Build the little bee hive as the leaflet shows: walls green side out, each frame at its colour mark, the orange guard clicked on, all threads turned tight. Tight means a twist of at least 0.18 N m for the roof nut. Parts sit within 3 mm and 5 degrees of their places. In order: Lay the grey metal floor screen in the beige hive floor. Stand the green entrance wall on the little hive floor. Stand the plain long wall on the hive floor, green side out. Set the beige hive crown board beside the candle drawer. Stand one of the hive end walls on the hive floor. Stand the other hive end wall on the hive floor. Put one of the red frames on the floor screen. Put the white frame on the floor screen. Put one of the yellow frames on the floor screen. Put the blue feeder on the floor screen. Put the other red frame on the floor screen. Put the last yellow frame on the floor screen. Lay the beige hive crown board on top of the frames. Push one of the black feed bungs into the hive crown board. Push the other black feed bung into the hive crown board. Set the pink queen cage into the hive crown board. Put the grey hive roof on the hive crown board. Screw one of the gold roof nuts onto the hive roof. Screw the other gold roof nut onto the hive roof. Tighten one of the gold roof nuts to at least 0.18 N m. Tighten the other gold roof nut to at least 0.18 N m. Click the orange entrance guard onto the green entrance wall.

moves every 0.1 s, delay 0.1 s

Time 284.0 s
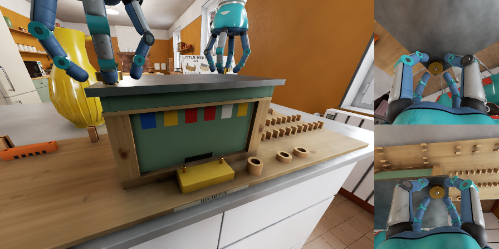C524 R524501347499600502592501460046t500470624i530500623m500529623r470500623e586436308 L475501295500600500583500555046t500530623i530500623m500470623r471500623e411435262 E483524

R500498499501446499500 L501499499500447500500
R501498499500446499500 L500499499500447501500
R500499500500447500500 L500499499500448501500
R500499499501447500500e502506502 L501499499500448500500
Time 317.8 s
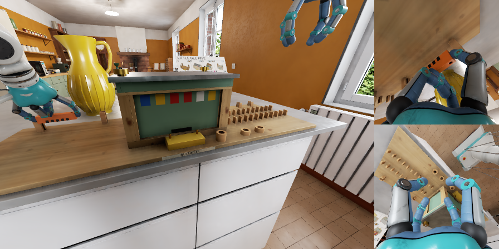C524 R565486340500600500406500465050t500468623i532500623m500531623r468500623e614425286 L398533344479587545409500458086t500541623i483500577m500442624r511500597e383475253 E483524

L523493478
L532497470500502500500e493493493
L538499464500503500500
L539498462
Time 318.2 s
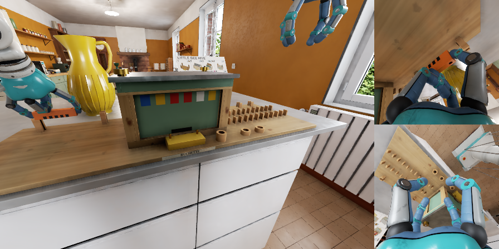C524 R565486340500600500406500465050t500468623i532500623m500531623r468500623e614425286 L408529335480587545409500459086t500541623i483500577m500442624r511500597e380472250 E483524

L541499462499502500500
L541499462499503500500e502531500
L541500461500503500500e506557499
L539501462500503500500e514565500
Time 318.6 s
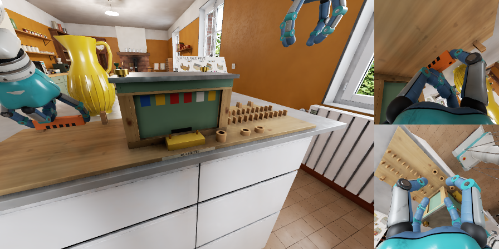C524 R565486340500600500406500465050t500468623i532500623m500531623r468500623e614425286 L426529319481587546407499463086t500541623i483500577m500442624r511500597e379476250 E483524

L540499464e523560503
L542499468500502500500e533553507
L544499481e540541512
L546500495499501500500e546529518
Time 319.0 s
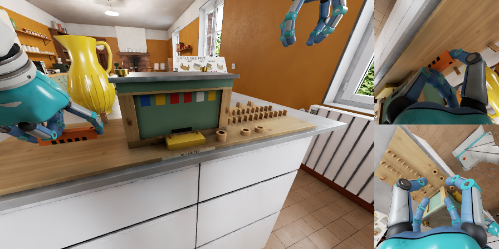C523 R565486340500600500406500465050t500468623i532500623m500531623r468500623e614425286 L444529304483587547406500467086t500541623i483500577m500442624r511500597e388501251 E483524

L549501508e549516521
L550501516e550506522
L552501520e551499521
L552501521e549496518
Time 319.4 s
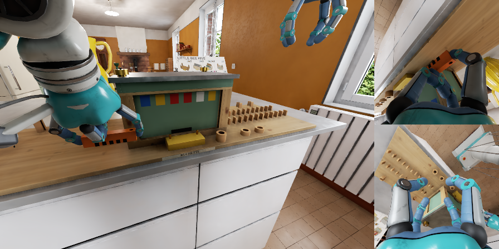C524 R565486340500600500406500465050t500468623i532500623m500531623r468500623e614425286 L464530306484587546406500467086t500541623i483500577m500442624r511500597e409510260 E483524

L551501521e548492515
L549501521e547489512
L543503526
L534506529
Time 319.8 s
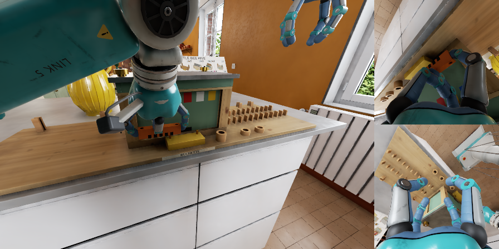C524 R565486340500600500406500465050t500468623i532500623m500531623r468500623e614425286 L486531316483587546406499467086t500541623i483500577m500442624r511500597e431506267 E483524

L520505523
L509502514
hold
L500499501
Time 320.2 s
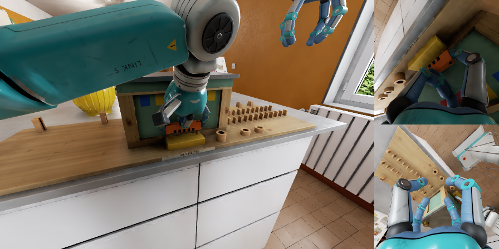C524 R565486340500600500406500465050t500468623i532500623m500531623r468500623e614425286 L496533326483587547406499467086t500541623i483500577m500442624r511500597e442502269 E483524

hold
hold
hold
hold
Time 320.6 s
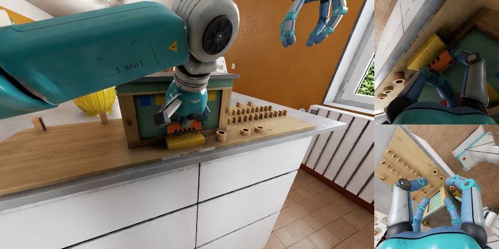C524 R565486340500600500406500465050t500468623i532500623m500531623r468500623e614425286 L496533327483587547405500467086t500541623i483500577m500442624r511500597e442502269 E483524

L500500500502500500500
L500502501504500499500
L500505501504500499500
L500506501
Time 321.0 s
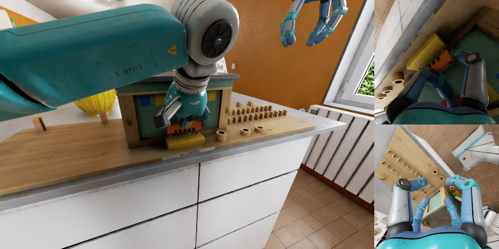C524 R565486340500600500406500465050t500468623i532500623m500531623r468500623e614425286 L496534327484586549405501467086t500541623i483500577m500442624r511500597e442503269 E483524

L500505500
L500504499
hold
hold
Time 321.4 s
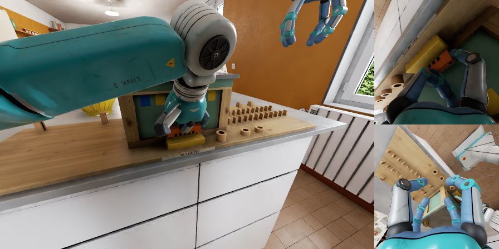C524 R565486340500600500406500465050t500468623i532500623m500531623r468500623e614425286 L496537327484585551405502468086t500541623i483500577m500441624r511500597e441504268 E483524

hold
hold
hold
L500499499
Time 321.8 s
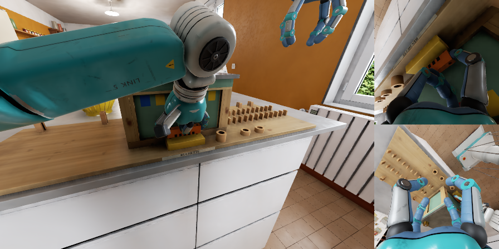C524 R565486340500600500406500465050t500468623i532500623m500531623r468500623e614425286 L496537327484585551405502468086t500541623i483500577m500441624r511500597e441504268 E483524

L500500499
L500502500
L500504500
L500506499501499500500
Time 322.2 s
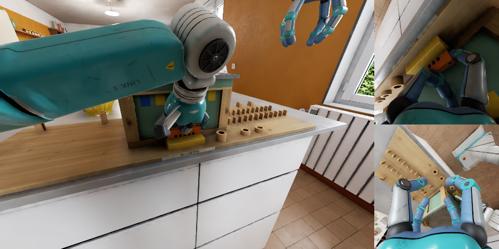C523 R565486340500600500406500465050t500468623i532500623m500531623r468500623e614425286 L496538328484585551405502468086t500541623i483500577m500441624r511500597e441504268 E483524

L500508499
L500511499
L500513499499500501500
L500514500
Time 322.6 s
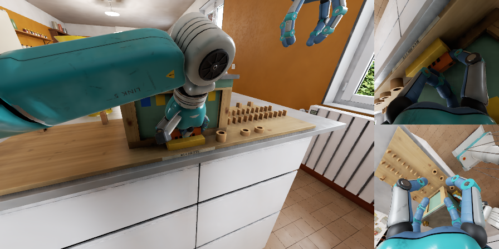C523 R565486340500600500406500465050t500468623i532500623m500531623r468500623e614425286 L496539328484584552406503467086t500540623i483500577m500440623r511500597e441506268 E483524

L500514500
L500515500r507500487
L500515500
hold
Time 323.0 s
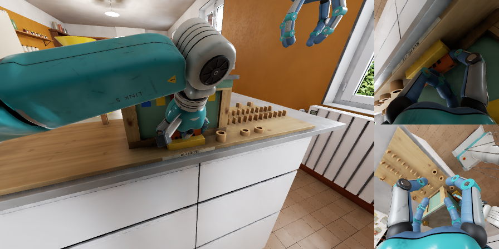C523 R565486340500600500406500465050t500468623i532500623m500531623r468500623e614425287 L496540328483583553406502467086t500540622i482500577m500440623r511500597e441506268 E483524

hold
L500515500
hold
hold
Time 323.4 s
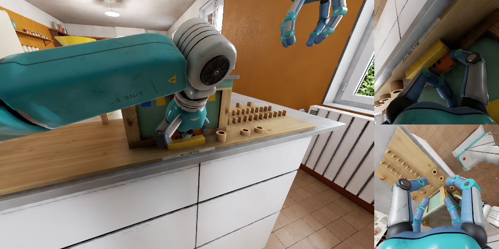C523 R565486340500600500406500465050t500468623i532500623m500531623r468500623e614425287 L496540328483583553406502467086t500540622i482500576m500440623r511500596e441506268 E483524

L500514500
L500512500
L500508500
L500504500
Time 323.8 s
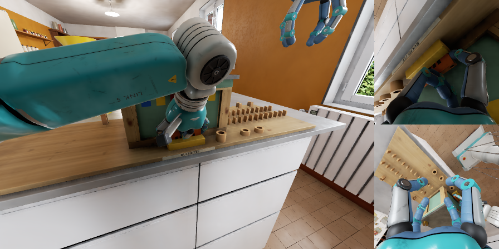C523 R565486340500600500406500465050t500468623i532500623m500531623r468500623e614425286 L496540328483583553406502467086t500540622i482500576m500440623r511500596e441506268 E483524

L500500499
L500496499
L500495499
L500495499
